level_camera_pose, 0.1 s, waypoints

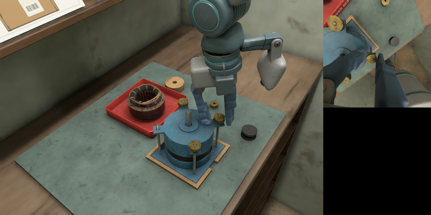R 114 423 434, 13 99 -1, 99 -13 -8, 31. Camera 545, -4 66 75, 100 6 0
R528606359513599499599487492031

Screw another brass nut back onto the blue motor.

R528606360513599504596487523031
